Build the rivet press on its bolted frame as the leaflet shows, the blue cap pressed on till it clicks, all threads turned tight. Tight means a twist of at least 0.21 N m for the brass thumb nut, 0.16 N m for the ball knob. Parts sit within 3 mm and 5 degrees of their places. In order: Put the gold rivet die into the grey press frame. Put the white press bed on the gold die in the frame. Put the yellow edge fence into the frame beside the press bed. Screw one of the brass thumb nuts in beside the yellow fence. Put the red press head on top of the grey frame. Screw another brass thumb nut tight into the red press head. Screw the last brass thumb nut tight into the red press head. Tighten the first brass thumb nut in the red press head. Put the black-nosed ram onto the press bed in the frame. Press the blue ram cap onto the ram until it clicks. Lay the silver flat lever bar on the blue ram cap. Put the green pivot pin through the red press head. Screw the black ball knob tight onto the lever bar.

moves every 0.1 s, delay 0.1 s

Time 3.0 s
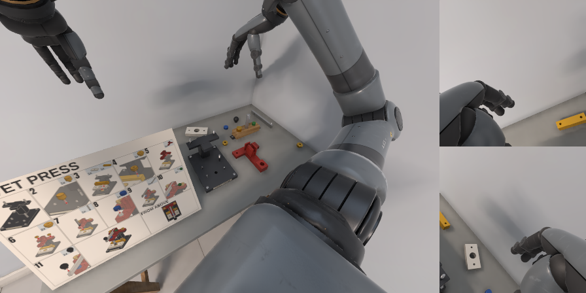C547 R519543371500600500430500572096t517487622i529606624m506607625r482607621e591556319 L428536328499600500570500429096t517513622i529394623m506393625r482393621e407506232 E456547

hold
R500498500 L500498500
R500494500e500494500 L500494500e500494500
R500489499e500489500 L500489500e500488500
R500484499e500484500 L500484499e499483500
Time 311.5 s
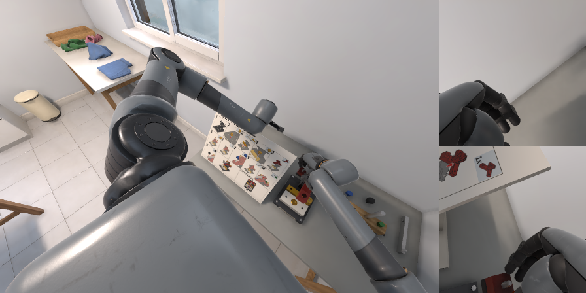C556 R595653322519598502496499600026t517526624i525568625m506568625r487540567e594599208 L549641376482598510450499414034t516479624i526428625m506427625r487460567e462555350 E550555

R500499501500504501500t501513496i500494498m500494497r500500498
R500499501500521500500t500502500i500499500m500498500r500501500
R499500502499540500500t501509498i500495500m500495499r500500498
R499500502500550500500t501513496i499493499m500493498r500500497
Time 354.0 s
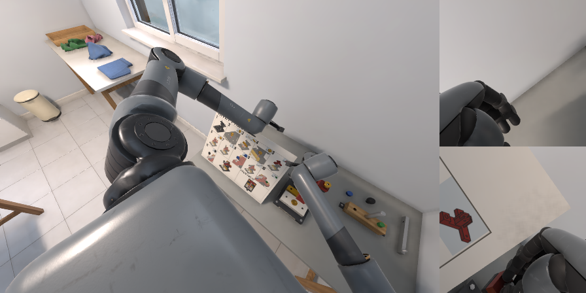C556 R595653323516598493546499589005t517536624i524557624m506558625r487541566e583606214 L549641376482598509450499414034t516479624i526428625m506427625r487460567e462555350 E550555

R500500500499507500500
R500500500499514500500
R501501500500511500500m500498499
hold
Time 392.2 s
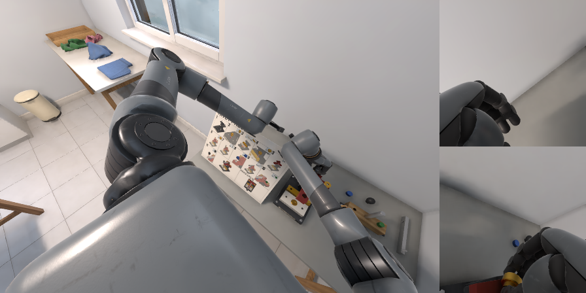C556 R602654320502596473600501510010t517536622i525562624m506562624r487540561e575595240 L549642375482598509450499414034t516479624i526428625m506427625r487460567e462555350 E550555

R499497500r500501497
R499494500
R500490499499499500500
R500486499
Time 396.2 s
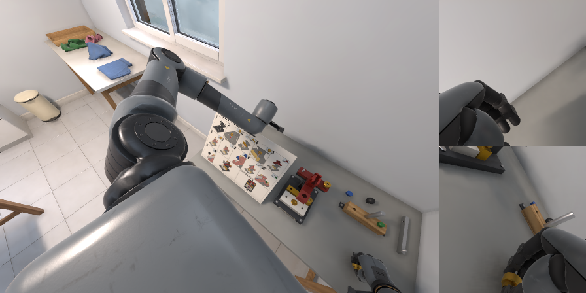C556 R629683234524597490540500592010t517536622i525562624m506562624r486543556e588585147 L549641376482598509450499414034t516479624i526428625m506427625r487460567e462555350 E550555

R500504500
hold
hold
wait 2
R500501500
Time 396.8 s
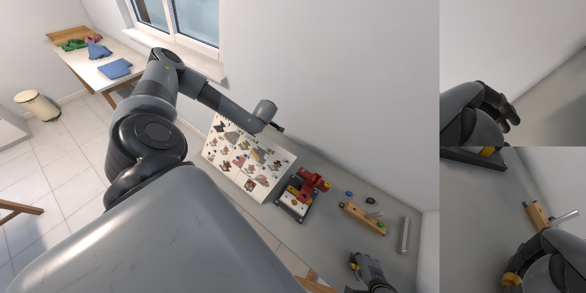C556 R629685234524597490540500592010t517536622i525562624m506562624r486543556e587586147 L549641375482598509450499414034t516479624i526428625m506427625r487460567e462555350 E550555

R500503500
R500504500
R500503500
hold
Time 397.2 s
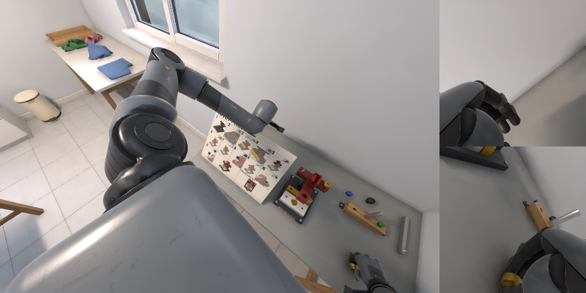C556 R629686234524597490540500592010t517536622i525562624m506562624r486543556e587587147 L549641375482598509450499414034t516479624i526428625m506427625r487460567e462555350 E550555

hold
R500501500
R499500500t503523490i499487495m500487494
Rt501508497i500495498m500495498
Rt500499500i500501500m500501500
R500500500t500499500
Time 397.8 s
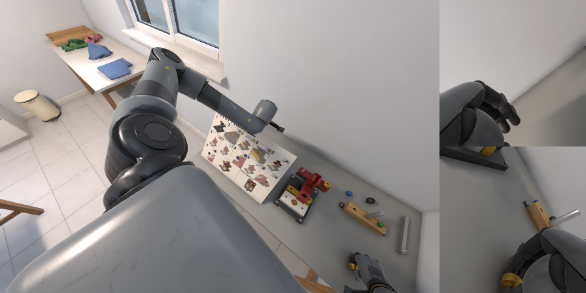C556 R629686234524597490540500592011t517535622i525562624m506562624r486543556e587587147 L549641375482598509450499414034t516479624i526428625m506427625r487460567e462555350 E550555

Rt500499500i500502500m500502500
Rt500499500i500503500m500502500
Rt500494500i501507500m500506500r500499502
Rt500489500i501511501m500508500r500499505
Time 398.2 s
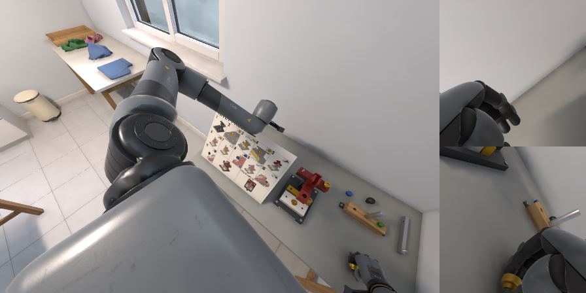C556 R629686234524597490540500592015t517532623i525564624m506564624r486543556e587587147 L549641375482598509449499414034t516479624i526428625m506427625r487460567e462555350 E550555

Rt500491501i501511501r500499505
Ri501510501m500502501r500499505
Ri501507501m500500501r500499505
R500498500r500499504
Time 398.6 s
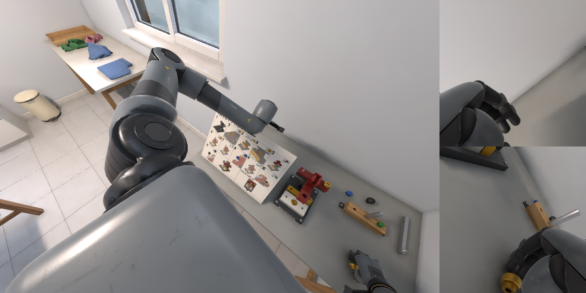C556 R629686234524597490540500592034t517523623i526574624m506572624r487542562e587587147 L549641376482598509450499414034t516479624i526428625m506427625r487460567e463555350 E550555

R500494500r500499503
R500492500i500497500
R500492500t500499500i499495500m500501500
R500490500499501499500i499494500r500500501
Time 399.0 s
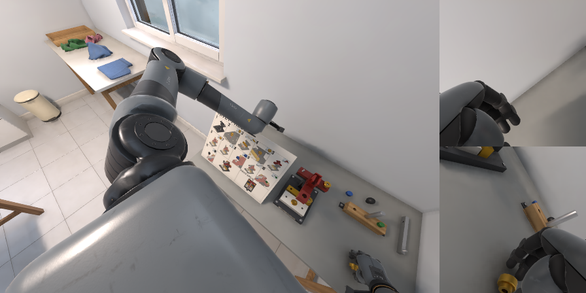C556 R629684234524597490540500592036t517522624i526578625m506571625r487540566e587585147 L549641375482598509450499414034t516479624i526428625m506427625r487460567e462555350 E550555

R500489500499504498500t500497500i500499500m500504500
R500492501498510497500t500496500i500502500m500505500
R500496501497515496500m500504500e497510504
R499498501497517495500e496514507
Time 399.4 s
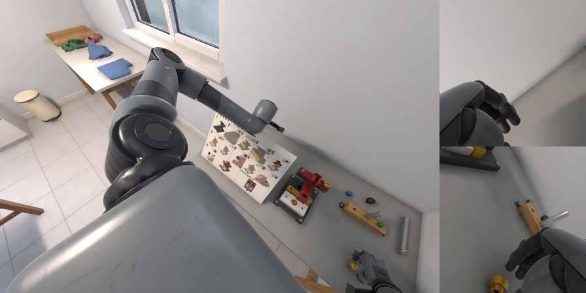C556 R629680234525596487546500589038t517520624i526574625m506574625r487540567e587585146 L549641376482598509450499414034t516479624i526428625m506427625r487460567e462555350 E550555

R499499502496516494500
R500499502496516495500
R501499502496517495500
R500499502495517495500
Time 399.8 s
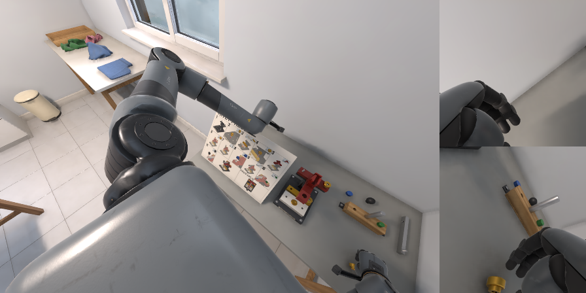C556 R629679234527593475567500574042t516518624i526576625m506576625r487540567e586591150 L549641375482598509450499414034t516479624i526428625m506427625r487460567e462555350 E550555

R500499502495517496500
R500500502495517497500
R500500502494516497500
R501499502494516497500
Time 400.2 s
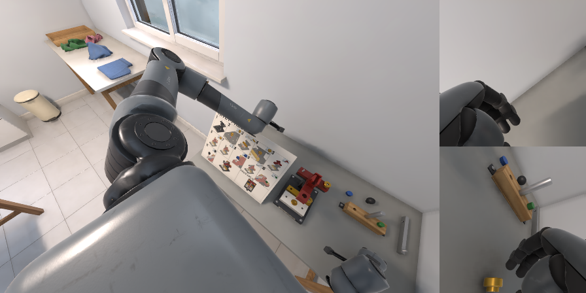C556 R629679234524589462584500554042t516518624i526576625m506576625r487540567e583600157 L549641375482598509450499414034t516479624i526428625m506427625r487460567e462555350 E550555

R501499502494517497500
R501499503494517497500e500513527
R501500502494516498500
R502500502494516499500
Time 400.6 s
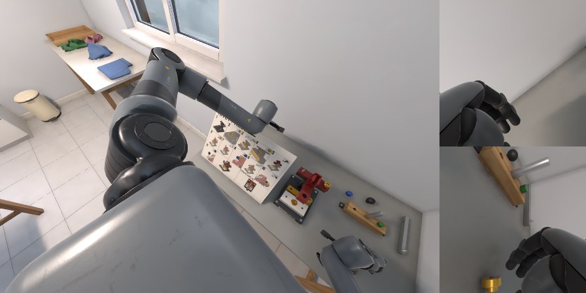C556 R630678235517584449595500532042t516518624i526576625m506576625r487540567e582607168 L549641375482598509449499414034t516479624i526428625m506427625r487460567e462555350 E550555

R502499502493517499500
R501500502493517499500
R502500503494516500500
R502500503494516500500
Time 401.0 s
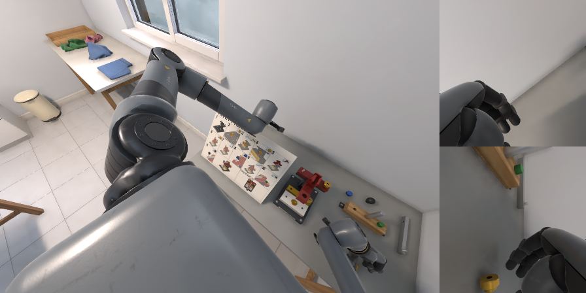C556 R630678235502578437600501504042t516518624i526576625m506576625r487540567e581611184 L549641375482598509450499414034t516479624i526428625m506427625r487460567e462555350 E550555

R502500502494517500500
R502500501494517501500
R503500502494516501500
R503500502494516502500
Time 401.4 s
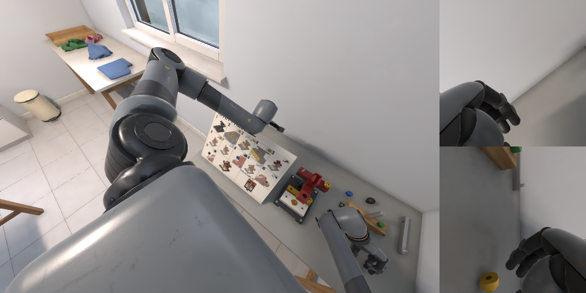C556 R630678236487572432598501481042t517518624i526576625m506576625r487540567e581612194 L549641375482598510450499414034t516479624i526428625m506427625r487460567e462555350 E550555

R502500502494515502500
R501500501496509501500
R500500501499503500500
hold
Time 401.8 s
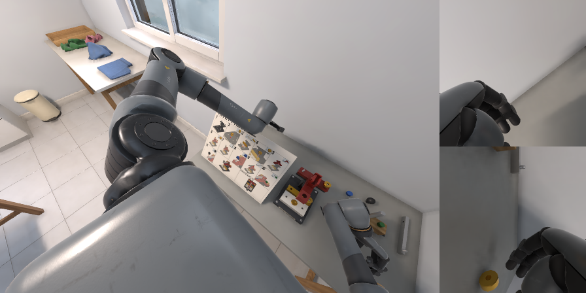C556 R631678236471566430593501462042t517518624i526576625m506576625r487540567e581610207 L549641375482598509450499414034t516479624i526428625m506427625r487460567e462555349 E550555

hold
R500504498500499500500
R500509497
R500511498500499500500
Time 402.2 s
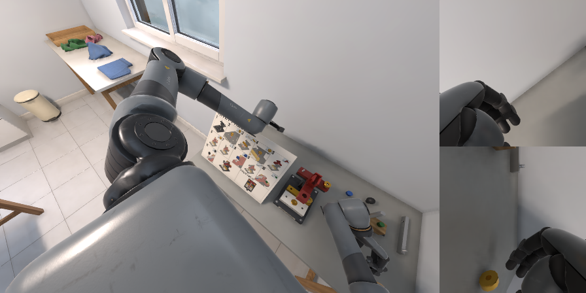C556 R631679236471566431593501462042t517518624i526576625m506576625r487540567e581610207 L549641376482598509450499414034t516479624i526428625m506427625r487460567e462555350 E550555

R500510499
R500508500
R500506500
R500505500
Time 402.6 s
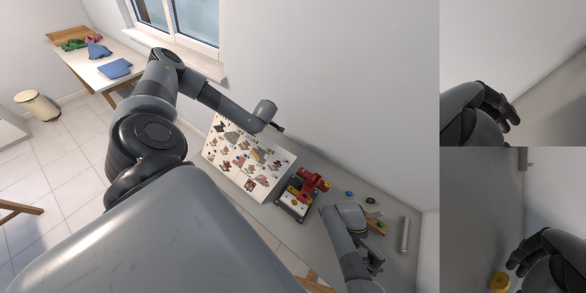C556 R631683236472566430593501463042t517518624i526576625m506576625r487540567e580610209 L549641375482598509450499414034t516479624i526428625m506427625r487460567e462555350 E550555

R500504500t500502500i500498500m500499500
R500504500m500498500
R500503500t500501500
R500502500
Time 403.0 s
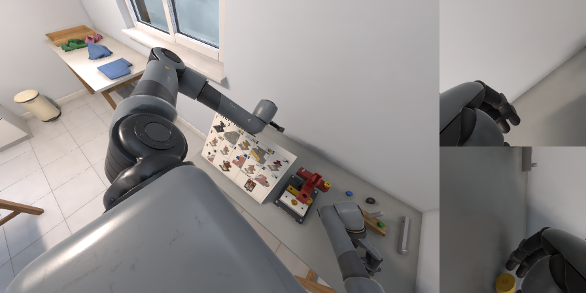C556 R631685236472566430593501463040t517519624i526575625m506575625r487540567e579610210 L549641375482598509450499414034t516479624i526428625m506427625r487460567e462555350 E550555

hold
hold
Rt500503500i500496500m500497500
Rt500508500i499493500m500491500
Rt500511500m500489500
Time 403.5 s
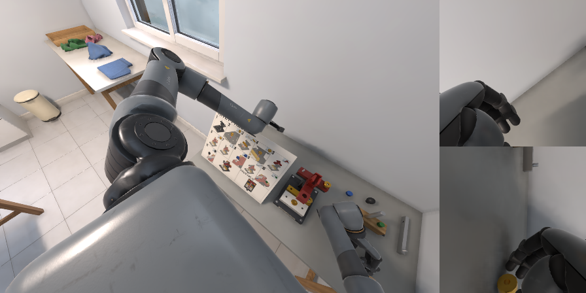C556 R631685236472566430593501463038t517520624i526574625m506574625r487540567e579610211 L549641375482598509450499414034t516479624i526428625m506427625r487460567e462555350 E550555

Rt500505500i499493500m500494500
Rt500504500i499494500m500495500
Rt501510497i499492498m500495498r500500499
Rt503522492i499488496m500490495r500500497
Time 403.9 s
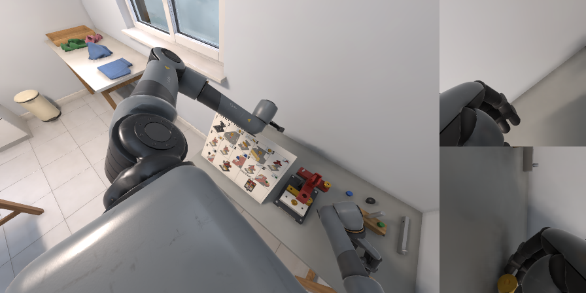C556 R631686236472566430593501463023t516526624i525567626m506565625r487540567e579610211 L549641375482598509450499414034t516479624i526428625m506427625r487460567e462555350 E550555

Rt503525491i499488495m500490495
Rt503518494i499490497m500494497r500500497
Ri499489497r500500497
Rt504518494i499487496m500494497r500500497
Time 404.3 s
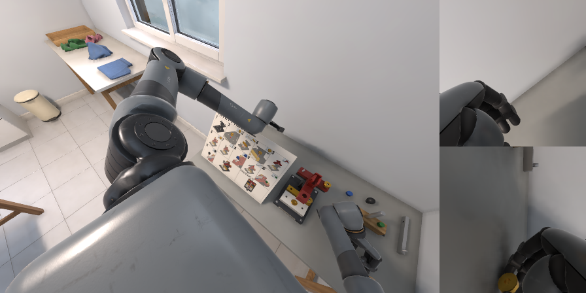C556 R631686236472566430593501463018t516530623i525567625m506562623r487540564e579610211 L549641375482598509450499414034t516479624i526428625m506427625r487460567e462555350 E550555

Rr500500497
Rr500500497
Rt503519494m500494498
R500497499t503520494r500501497
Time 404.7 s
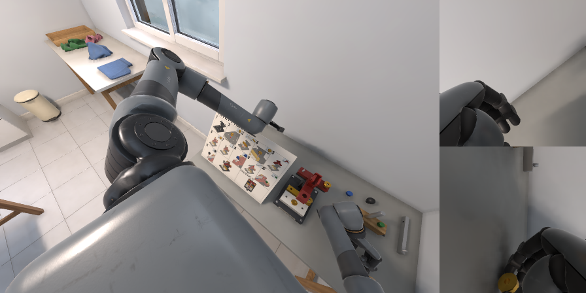C556 R631686236472566430593501463018t516529623i525567625m506561623r487540560e579610211 L549641375482598509450499414034t516479624i526428625m506427625r487460567e462555350 E550555

R500495499501500500500
R500494499505499498500
R499494499510498495500t504518494r500501499
R499495498514498494500e500506462
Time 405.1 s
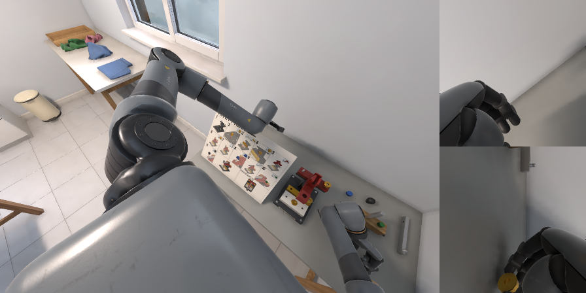C556 R631684236473568432593501464018t516530623i525567625m506562623r487541557e580611207 L549641375482598509450499414034t516479624i526428625m506427625r487460567e462555350 E550555

R499495497516498494500e499504462
R499496497516499493500t504521493i499486496r500501499e495504464
R499497498516499493500t504524491i499485495m500493497
R499497498516498494500t504525491i499484495m500492497
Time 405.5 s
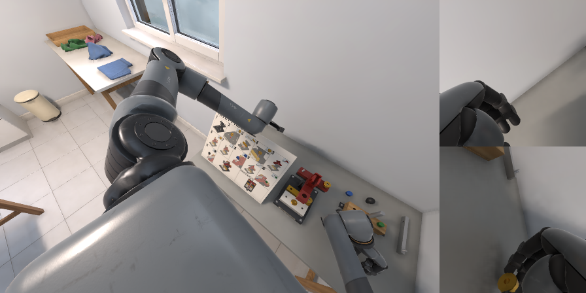C556 R631682235482584450594500466018t516530623i525567625m506561623r486542557e579613191 L549641376482598509450499414034t516479624i526428625m506427625r487460567e462555350 E550555

R499497498516498494500t504524491
R499498497516498493500
R499498496516498493500
R499499496516498494500t504522492m500493497
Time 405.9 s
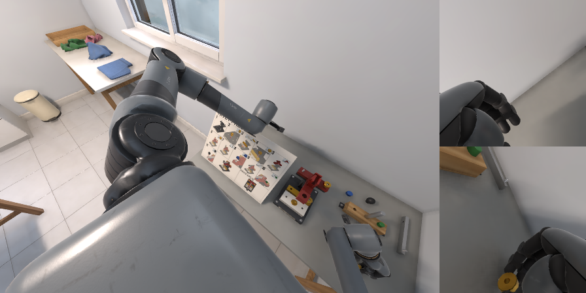C556 R631681235492595471595499468018t516530623i525567625m506561623r486543556e574614177 L549641375482598509450499414034t516479624i526428625m506427625r487460567e462555350 E550555

R499500496516498494500
R499500496516498494500
R499501496516498494500e490493473
R499501496516498494500t504521493i499485496m500494498
